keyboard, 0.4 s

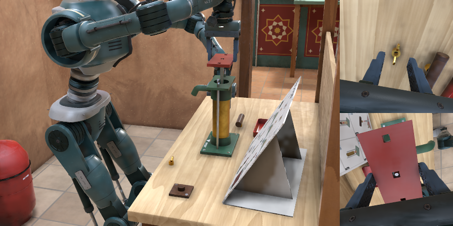R 165 357 1397, 1 100 -1, -95 1 30, 74. L 189 636 1604, 0 100 0, 95 0 -30, 40. Base. Camera 681, -1 37 93, 100 3 0

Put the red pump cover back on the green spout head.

R> d1 f8 x11
